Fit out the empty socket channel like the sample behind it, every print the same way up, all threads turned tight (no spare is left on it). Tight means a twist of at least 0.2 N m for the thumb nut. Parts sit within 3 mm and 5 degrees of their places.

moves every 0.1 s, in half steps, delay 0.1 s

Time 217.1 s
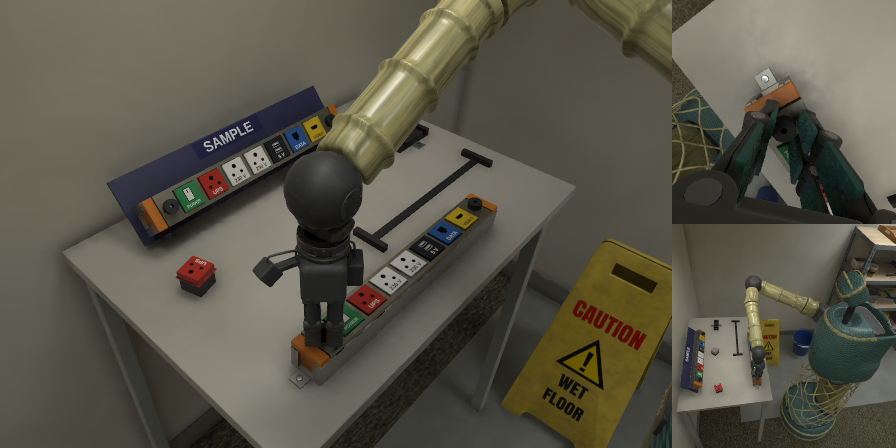C540 R497650376500600500497500600022e573547458

hold
R502500500500516500494
R502500500502536500500
R502500500502566498500e498488496
R502500500500590498500e498490496
R502500500500600498500e496488494
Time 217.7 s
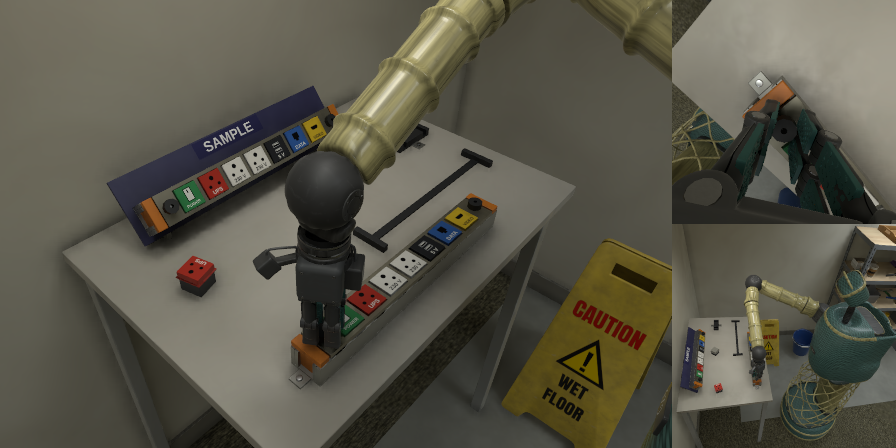C540 R497650376500600500532500595022e573545457

R502500500502602498500e496484494
R502500500502602498500
R502500500500604498500e497484492
R502500500500604498500
R502500500500602498500e495484490
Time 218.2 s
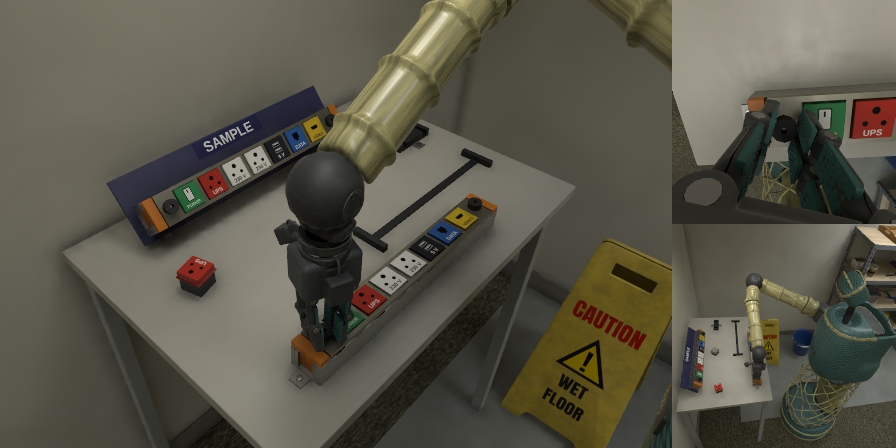C540 R497650376499600500596501529022e572541455

R502500500500602496500e495484490
R502500500500602496500e495482490
R502500500500602496500e493480488
R502500500500602496500e493480488
R502500500500602498500e495482488
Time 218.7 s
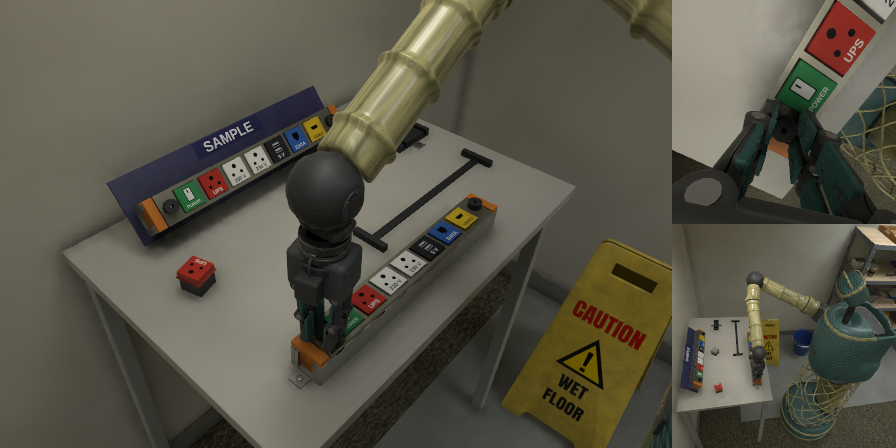C540 R497650376499600500580500440022e571535453

R502500498500604498500
R502500498500604496500e493476484
R502500498500606496500e493478486
R502500498500608498500e493476484
R502500498500608498500e493472482
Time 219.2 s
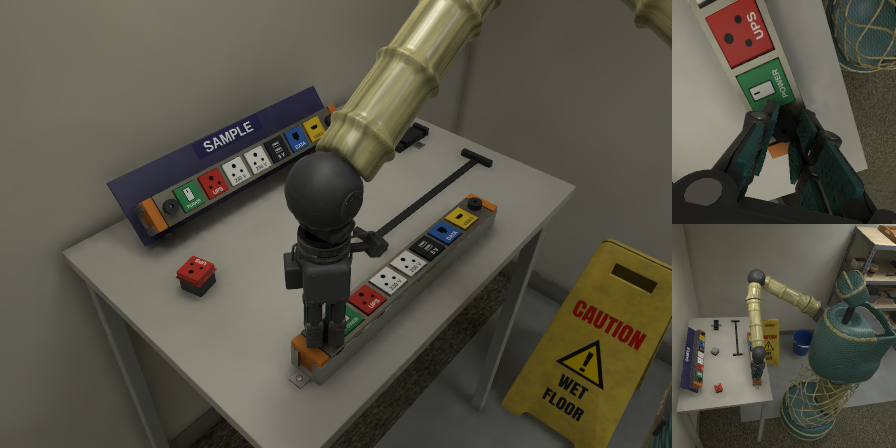C540 R497650376500600500496500400022e570529449

R502500498500598498500
R500500500500478500500e502506504
hold
hold
hold
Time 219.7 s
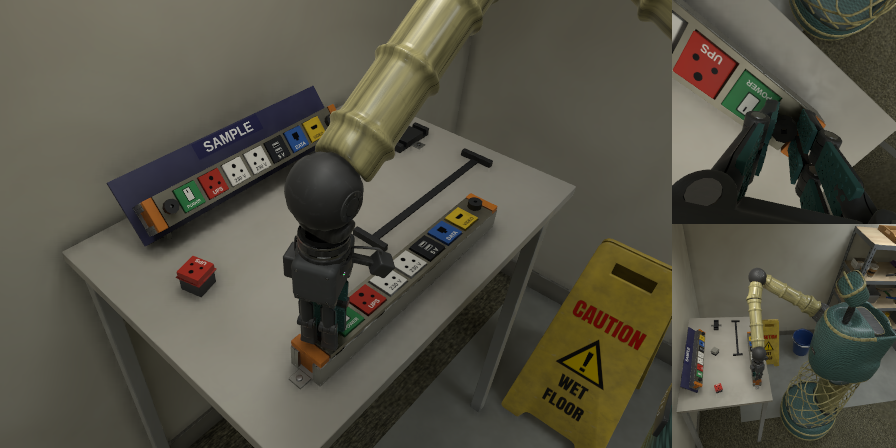C540 R497650376500600500475500403022e570528448

hold
R500500498500508500500
R500500498500516500500
R500500498500514500500
hold
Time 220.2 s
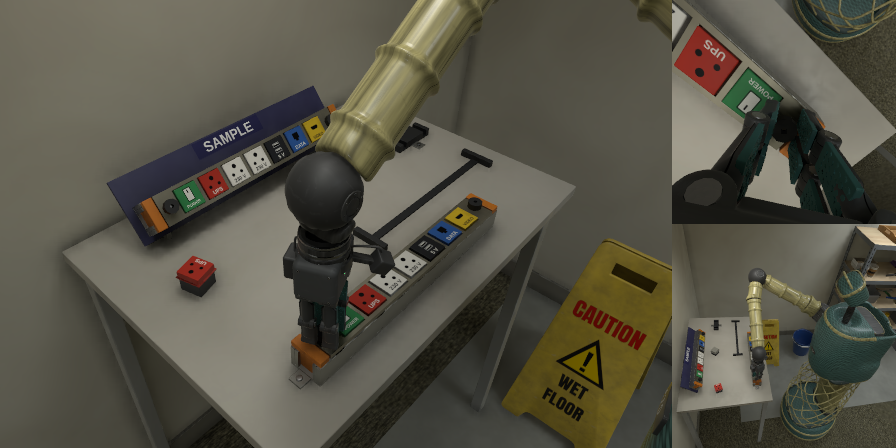C540 R497650376500600500470500405022e569527447

hold
R500500500500502500514
hold
hold
hold
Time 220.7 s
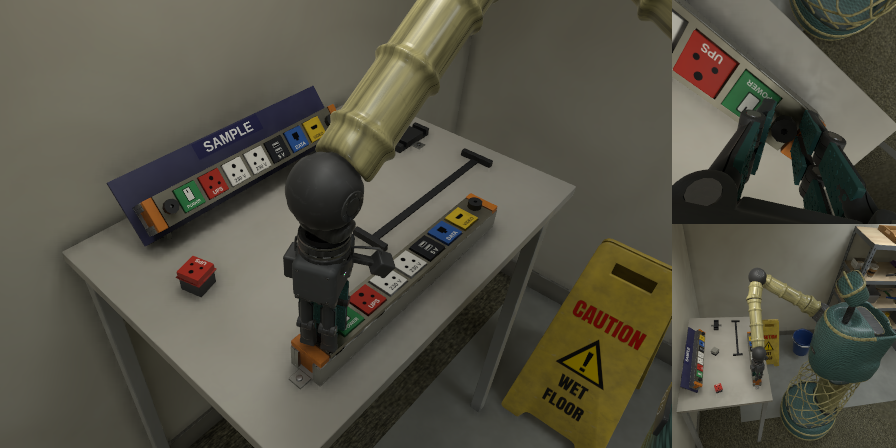C540 R497650376500600500468500405036e569527447

R500498500
R500492498
R500484498500500500540
R500464500500500500540e516486503
R500446500500500500540e524480504
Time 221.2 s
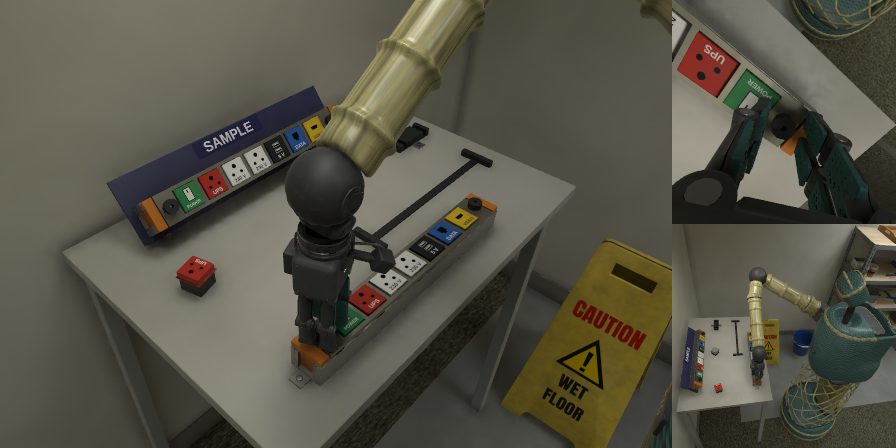C540 R496646376499600500468500405052e571525448

R500434500500500500528e528472502
R500430498e530468500
R500428498e530468498
R500430500e528470498
R500430500e528470498
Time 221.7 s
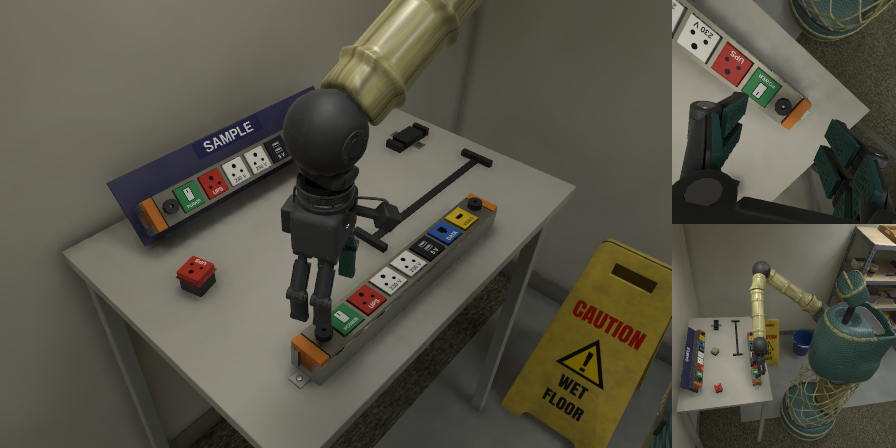C540 R497627376499600500468500405080e579517447

R500432500e526472498
R500448500e520480497
R500464500e512486497
R500482498
hold
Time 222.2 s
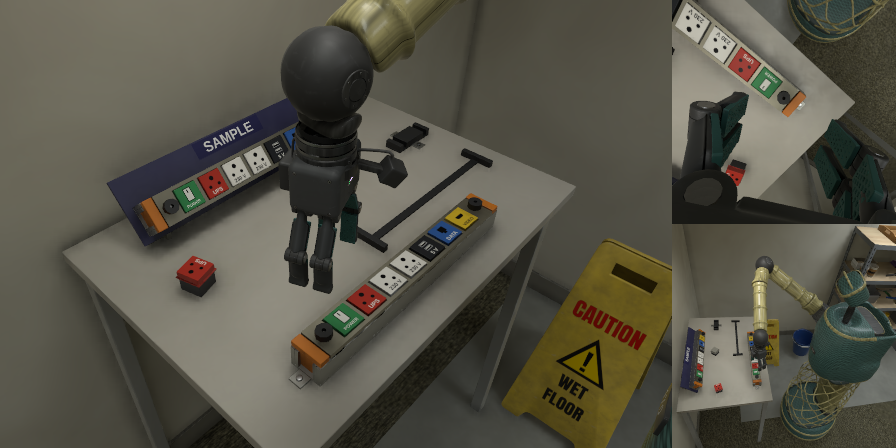C540 R497615376499600500468500405080e584512447

hold
hold
hold
hold
hold
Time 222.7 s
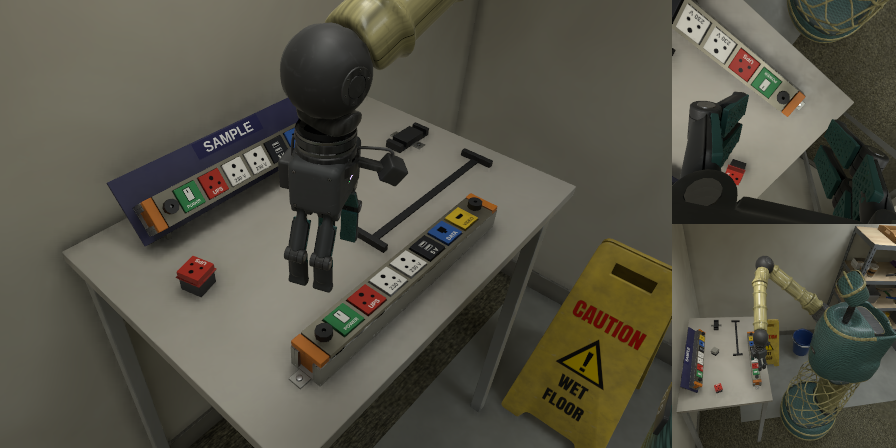C540 R497615376499600500468500405080e584512447

hold
R500500500
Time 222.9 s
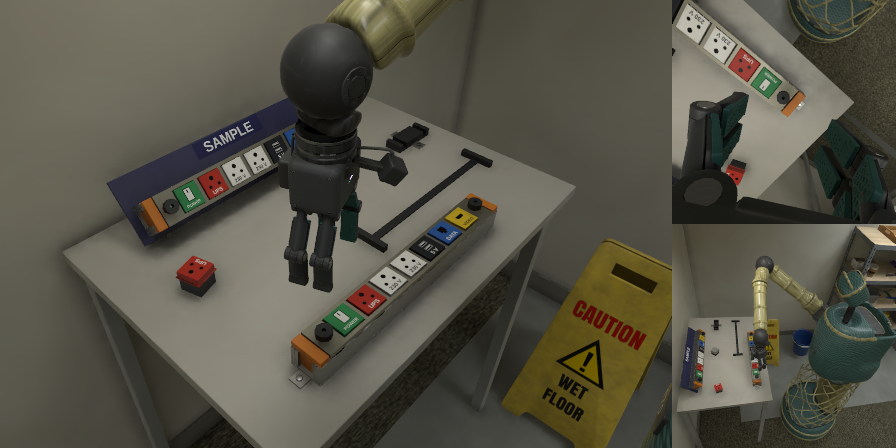C540 R497615376499600500468500405080e584512447

done
